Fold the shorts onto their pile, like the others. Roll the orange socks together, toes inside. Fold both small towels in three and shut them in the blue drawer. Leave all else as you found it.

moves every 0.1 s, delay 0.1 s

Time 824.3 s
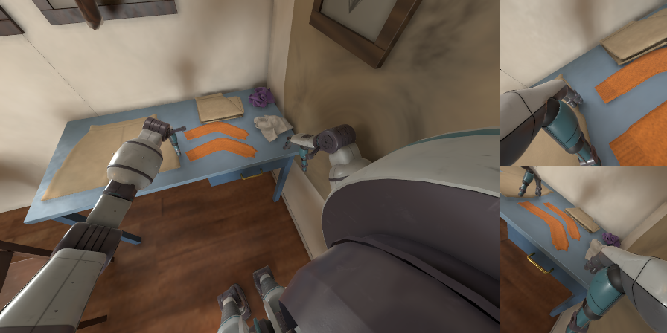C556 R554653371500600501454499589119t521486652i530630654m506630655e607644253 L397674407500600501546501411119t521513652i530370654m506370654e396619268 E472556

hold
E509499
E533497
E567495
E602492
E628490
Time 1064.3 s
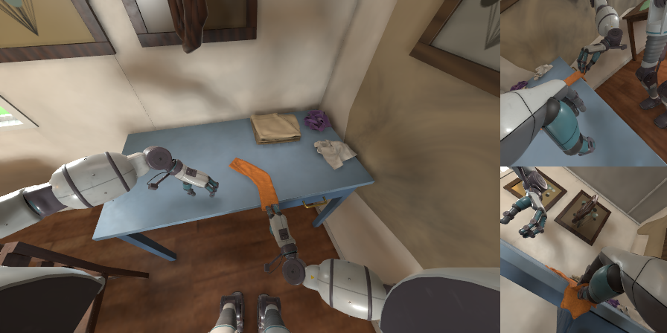C552 R524680331482553583488415551000t521550654i530567656m505562655e635626237 L447665345500600499400500496062t521483654i529401655m506401655e346585270 E500552

Lt566435470i506436476m500444495
Lt543417449i506445474m500425476
Lt498421446i505465478m501439470
Lt483449463i502486488
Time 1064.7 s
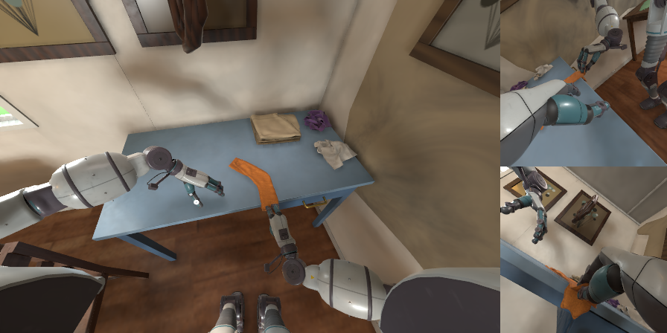C552 R524680331482553583488415551000t521550654i530567656m505562655e635626237 L447665345500600499400500496060t592423628i535341636m506345651e346585270 E500552

Lt485478484
Lt496501502i495513511m499510508
Lt496519514i489550530m499557527
Lt485537517i489590531m500612507
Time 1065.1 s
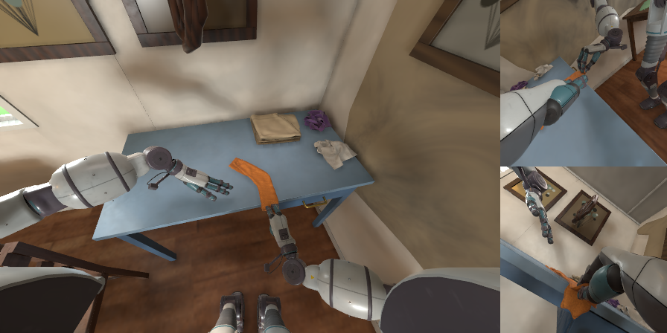C552 R524680331482553583488415551000t521550654i530567656m505562655e635626237 L447665345500600499400500496034t577374592i537328625m506312628e346585270 E500552

Lt470550509i494590517m502615460
Lt461552495i500565500m503574439
Lt470537491i501531495
Lt483518494i501512497
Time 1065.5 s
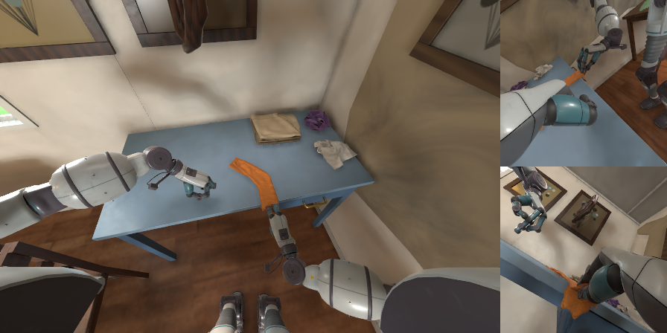C552 R524680331482553583488415551000t521550654i530567656m505562655e635626237 L447665345500600500400500496000t549424607i525428657m507442609e346585270 E500552

Lt491505496i501506498
Lt497502498m500500499
Rt501516495i499489496 L501500500i500502499
R500499502t501510496i499493497m501499498 L502500499500500499500t499501498i499498501
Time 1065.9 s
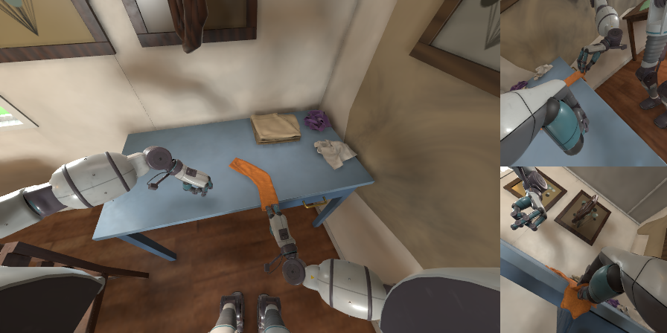C552 R524680331482553583488415551000t521550654i530567656m505562655e635626237 L447665345500600499400500496000t531444602i526440654m508446593e346585270 E500552

R500498503500501500500t501506498i500495498m501501499 L504499498501499498500i500500501
Rt500499499i500501499m501506500 L504499498501499498500
R500499500501500501500t500494499i500504499m500510500 L505499497500499498500
Rt500500499i499498499m500503500 L506499498500499497500
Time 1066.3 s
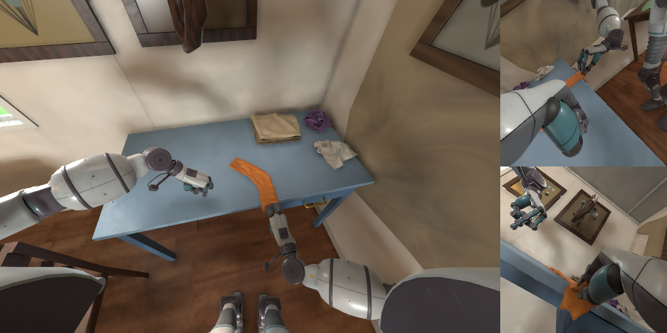C552 R524679332483553583489415552000t521550654i530568656m506564655e635627237 L448665345501600500400501495000t530445600i526439654m508445593e345585269 E500552

R500500500502500500500t500498499i500501499m500503500 L506499498500499497500
Rt500497500i500503500m500503500 L505499498
R500501500t500492500i500508500m500507500 L505499497500499498500
R501501500501500501500t500498500i500502500m500501500 L505499497501499497500
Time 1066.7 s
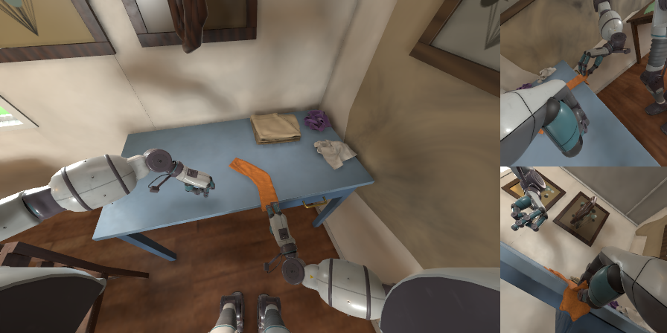C552 R524679332482551584489414550003t521547653i530569654m506570655e635627237 L451664344505600500400505494000t530445600i526440654m508445593e345585268 E500552

R501501499t500497500i500503500m500502500 L505499498501499497500
R500501498502500500500t500496500i500504500m500504500 L505500498500499497500
R500501498502500500500t500494500i500506500m500506500 L506499498
R500501498t500499500i500501500m500501500 L506499498500499498500
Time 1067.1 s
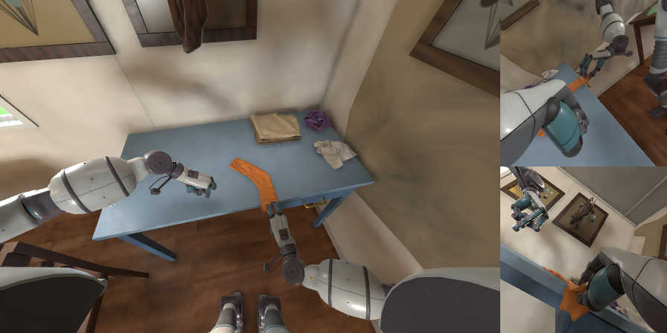C552 R524679332482549585490413548012t521542653i530574655m506574655e635627237 L453664343508600501401508493000t530445600i526440654m508445593e345586267 E500552

R500500498502500501500t500498500i500502500m500502500 L506499498501499497500
R501501498t500496500i500504500m500504500 L505500498
R501501497502500500500 L505500498500499498500
R501501497503500500500t500499500i500501500m500501500 L506499498500499497500
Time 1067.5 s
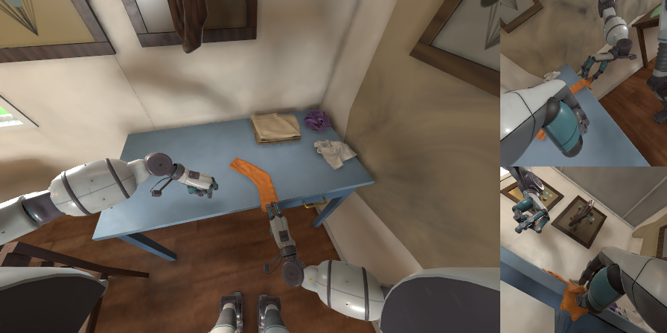C552 R524680331481547586491412546018t521539653i530577655m506577655e634628237 L455664342511599501401511492000t530445600i526440654m508445593e345587266 E500552

R500502497t500497500i500503500m500503500 L506499498500499497500
R500502498502500501500t500497500i500503500m500503500 L505499498501499497500
R500501498502500501500 L505499498
R501501497503500500500 L505500498500499498500
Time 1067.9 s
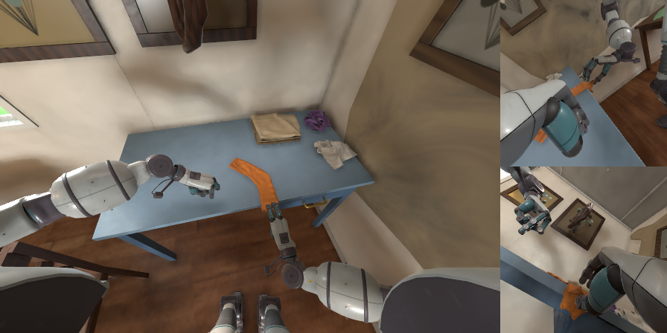C552 R524680330481544588491410543028t521534653i530582655m506583655e634628237 L458663341515599502402515490000t530445600i526440654m508445593e345587266 E500552

R501502497503500500500t501496500i500503500m500503500 L506500499500499497500
R501502498i500503500m500503500 L506500499500499497500
R501502498502500501500t501500500i500501500m500501500 L506500498500499497500
R500502498503500501500t500498500i500502500m500502500 L506500498501499498500
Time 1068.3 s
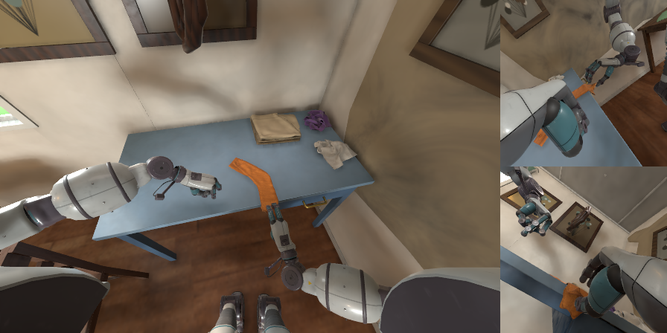C552 R524681329481541589491409540035t521530653i530586655m506586655e633629236 L460663341518598502402518489000t530445600i526440654m508445593e345588265 E500552

R500503497t500497500i500503500m500503500 L505500499501499498500
R500502498502500500500t500496500 L505499499500499497500
R501502498502500500500t500499500i500501500m500501500 L505499499500499497500
R501503498503500501500t500497500i500503500m500503500 L506500498500499497500
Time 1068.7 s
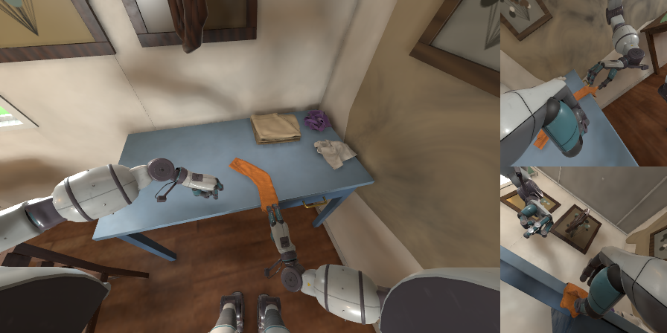C552 R525681328480538590492408537041t521528653i530589655m506589655e632630236 L462663340521598503403522488000t530445600i526440654m508445593e346589264 E500552

R501503498t500496500i500504500m500504500 L506500498501499498500
R500503497502500500500m500503500 L506500498501499498500
R500503498502500500500t500498500i500501500 L505500499500499497500
R500503498503501501500t500497500i500503500m500503500 L506500499500499497500e500500500
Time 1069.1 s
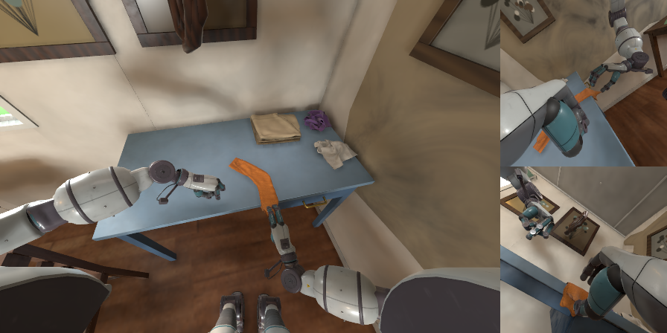C552 R525682327480535592493406534048t521524653i530592655m506592655e631630236 L465663340524597504404525487000t530445600i526440654m508445593e346590263 E500552

R501503499503501501500t500497500 L505500500500499497500
R500503499502500500500t500499500i500501500m500501500 L506499500501499497500
R500504499502500500500t500497500i500502500m500502500 L506500499500499497500
R500503500502500501500t500496500i500503500m500503500 L506500499501499498500
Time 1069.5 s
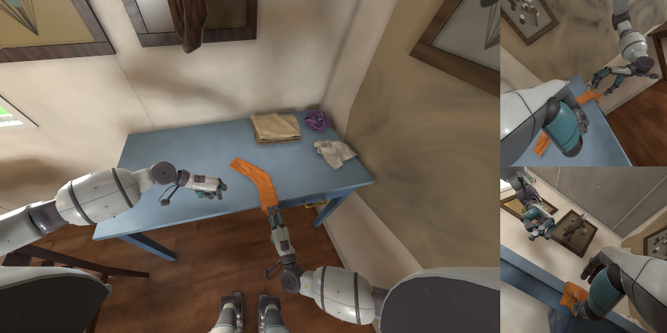C552 R525684326480532593493405531053t521522653i530595655m506595655e629632236 L467663340528596505405529485000t530445600i526440654m508445593e346591263 E500552

R500504500503500501500 L505500499500499498500
R500504501503500500500t500499500i500501500 L506500499500499497500
R500504501502500500500t500497500i500504500m500504500 L506500499500499497500
R500503501502500500500 L506501499501499497500
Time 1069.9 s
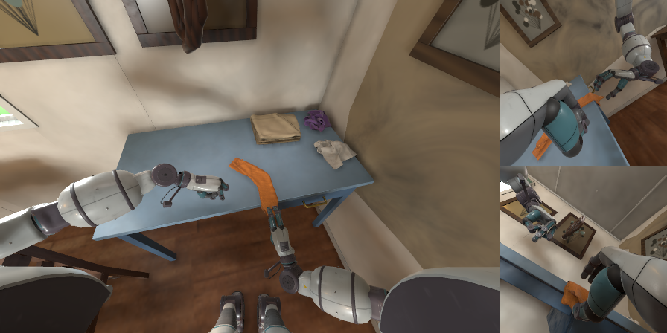C552 R525685327480528594494404527059t521518653i530597655m505598655e628633236 L470663339531595505407532484000t530445600i526440654m508445593e347592263 E500552

R500504500503500501500t501500500i500501500m500500499 L506500500501499497500
R500504500503500501500t500497500i500502500m500502500 L506500500501499497500
R500504501t500496500i500503500m500503500 L506500500501499497500
R500503502502500500500 L506501499500500497500
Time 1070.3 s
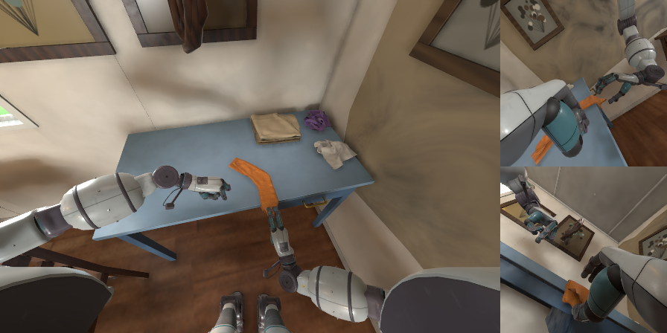C552 R525686327480524595495403524063t521517653i530600655m505600654e626634237 L472663339535593507408536483000t530445600i526440654m508445593e347594262 E500552

R499504502503500500500t500498500i500501500m500501500 L506501499500500497500
R500504501t500496500i500504500m500504500 L505500500501500497500
R500503501502500501500 L505500500501499497500
R500503501502500501500t501500500i500501500m500501500 L506501500501499497500
